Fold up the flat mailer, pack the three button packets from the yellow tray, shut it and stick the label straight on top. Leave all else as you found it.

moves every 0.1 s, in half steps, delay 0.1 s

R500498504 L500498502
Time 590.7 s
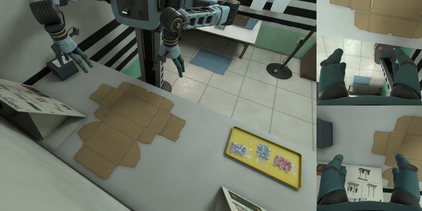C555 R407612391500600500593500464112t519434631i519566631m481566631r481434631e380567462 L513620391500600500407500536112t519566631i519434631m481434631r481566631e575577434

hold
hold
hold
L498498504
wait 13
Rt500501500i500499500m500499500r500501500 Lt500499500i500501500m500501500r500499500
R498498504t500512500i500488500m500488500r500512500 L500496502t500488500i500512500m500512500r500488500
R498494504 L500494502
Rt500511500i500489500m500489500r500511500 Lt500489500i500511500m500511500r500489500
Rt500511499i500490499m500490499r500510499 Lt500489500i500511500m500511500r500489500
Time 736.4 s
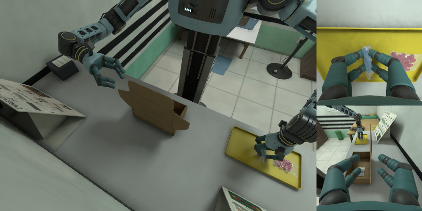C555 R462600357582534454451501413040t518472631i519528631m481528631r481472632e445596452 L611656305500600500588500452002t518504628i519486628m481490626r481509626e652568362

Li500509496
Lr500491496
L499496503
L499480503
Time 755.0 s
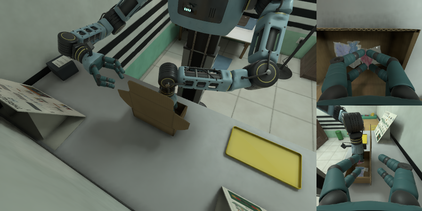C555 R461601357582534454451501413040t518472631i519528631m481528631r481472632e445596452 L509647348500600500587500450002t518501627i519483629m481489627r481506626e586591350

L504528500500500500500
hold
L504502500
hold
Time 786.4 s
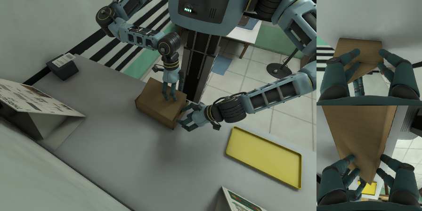C555 R519630362514597479548512587053t518462631i519531631m481525630r481469631e450580420 L529641337445578531453501412040t519528631i519472631m481470632r481528631e626567343

hold
hold
R502502504 L501496502
R501498502 L501492502
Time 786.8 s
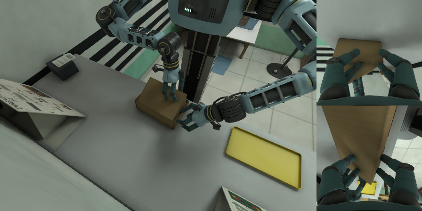C555 R519630362515597480548511587053t518462631i519531631m481525630r481470630e450580420 L529641337445578530453501412040t519528631i519472631m481473631r481528631e625567343

R502496499498504501500i500492499 L503492505497506499500m500499500
R503496496495510503500i500494499r500504500 L500492509497512499500
R503496496491514505500 L500494512496516497500m500498500
R504496495489516506500t500505499i500496499m500501500r500500501 L500496512496516497500
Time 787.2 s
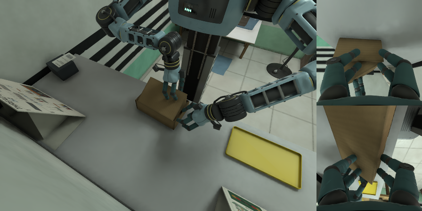C555 R519629362513597478550513586050t518466631i519531631m481525630r481473630e450580420 L529640337446578531450500413040t519528631i519472631m481473631r481528631e626567343

Rt500503500i500498500m500502501r500498501 L499498510497512499500
R502498499t500501500i500499500m500504501r500497500 L499498507497508499500
Ri501500500r500497500
Rt501500500m500503500r500497500
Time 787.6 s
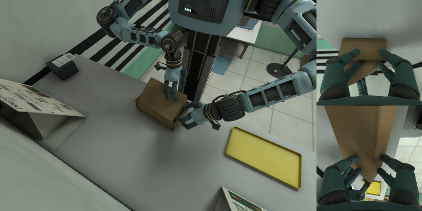C555 R519629361510596474554517582050t518467631i519533631m481528631r481472631e451580419 L529640338449579533445499417040t519528631i519472631m481473631r481528631e624567342

Ri501500500r500497500
Rt500499500m500502500 Lm500499501
Rr500498500
Ri500499500
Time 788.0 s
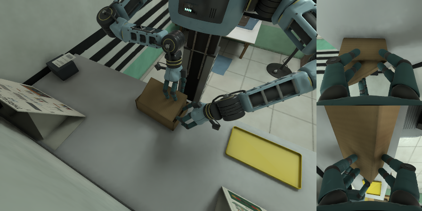C555 R519629361510596474554517582052t519466631i519535631m481530631r481469631e451580419 L529640338449579533444499417040t519528631i519472631m481473631r481528631e624567342

hold
Rt500501500i500498500 L498502501m500498500
Ri500497500m500499500r500501500 L498504496500504500500
Ri500496500r500502500 L496506493500506500500
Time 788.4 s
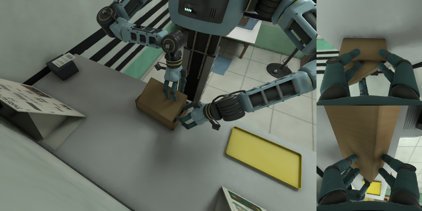C555 R519629361510596474554517582053t519466631i519535631m481531631r481468631e451580419 L529640338449579533444499417040t519528631i519472631m481472631r481528631e624567342

Ri500497500r500501500 L494510494
L495514498m500501500
Ri500498500m500501500r500499500 L496516502m500501500
Ri500499500 L497516504
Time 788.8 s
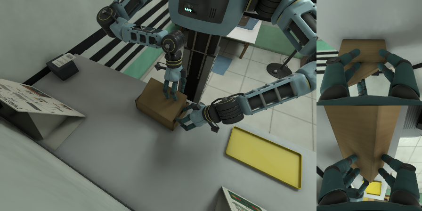C555 R519629361510596474554517582052t519467631i519535631m481530631r481469631e451580419 L529641337450579535442499418040t519528631i519472631m481471631r481528631e623568342

R500496500500504500500 L496516505
R498492496502506499500r500499500 Lr500499500
R497488495t500499500 Lm500501501
R496486493503506496500t500500501i500498500m500502500r500498500
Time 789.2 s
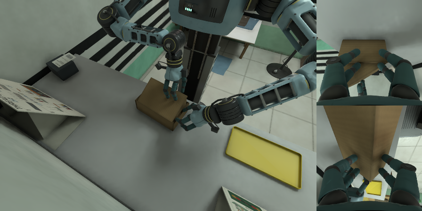C555 R520628361509596474556517581053t519467631i519536631m481531631r481468631e451580419 L529641337449578536442499418040t519528631i519472631m481471630r481529631e622568342

R493486492506504494500i500497500
R493488490506502494500t500501500i500496500 Lm500502501
Ri500495500 Lr500499501
R494496494504500498500
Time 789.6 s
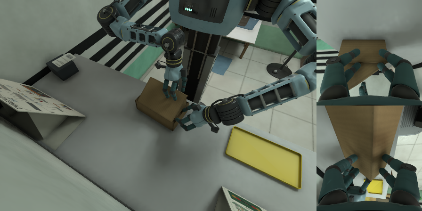C555 R519626360511597477558513581053t519467631i519536631m481532631r481467631e451579418 L529641337449578536442500419040t519528631i519472631m481471630r481528631e622568342

Ri500494500
Ri500493500 Lm500503502
hold
Ri500492500
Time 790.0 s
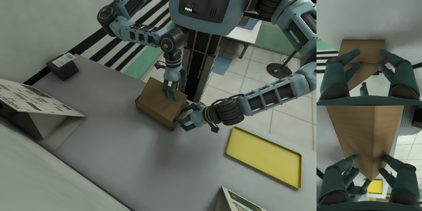C555 R519626360511597478558512581052t519467631i519536631m481532631r481467631e451579418 L529641337449578536442499418040t519528631i519472631m481471631r481528631e622568342

hold
Ri500492500 Lr500498500
hold
R495502498
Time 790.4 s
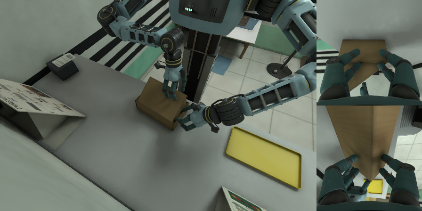C555 R519625360511597478558511581050t519467631i519534631m481532631r481467631e452579418 L529641337449578536442500419040t519528631i519472631m481471631r481529631e622568342

R492502493 Lm500503501
R489504488
R485506485499502498500i500493499
R483508482501502497500i500493499
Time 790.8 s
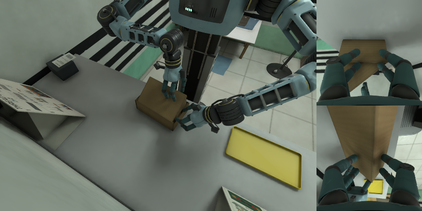C555 R518626359512597478558511581050t519467631i519533632m481532631r481467631e451578418 L529641337449578536442500419040t519528631i519472631m481471631r481528631e622568342

R483510482503500496500
R484510484504500495500
hold
hold
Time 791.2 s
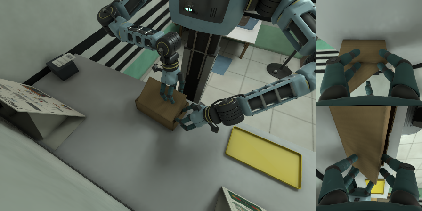C555 R517627357513597480558509581050t519467631i519534631m481533631r481467631e451579418 L529641337449578536442500419040t519528631i519472631m481471631r481528631e622568342

Lm500504500r500497500
hold
hold
R496502497i500492498
hold
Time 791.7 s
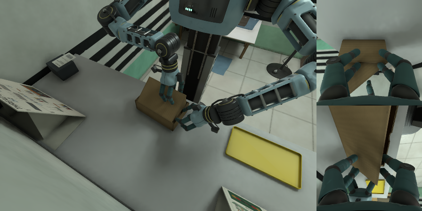C555 R516627356514597481559508581050t519467631i519533631m481533631r481467631e451579418 L529641337449578536442500418040t519528631i519472631m481471631r481528631e622568342

R497508499496500502500m500500501
R500516504495498503500i500493499
R502524508492498507500
R503530510489498508500
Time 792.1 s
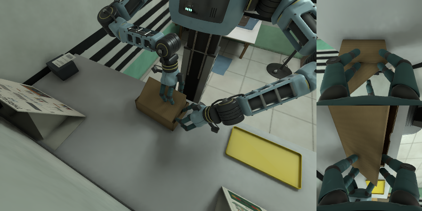C555 R517628356513597479558509581049t519467631i519532630m481533632r481467631e452579418 L529641337449578536442500418040t519528631i519472631m481471631r481528631e622568342

R504532511487500509500i500494500m500500499 Lm500505501
R505534513483500511500
R504528511487500509500i500494500
Ri500493500
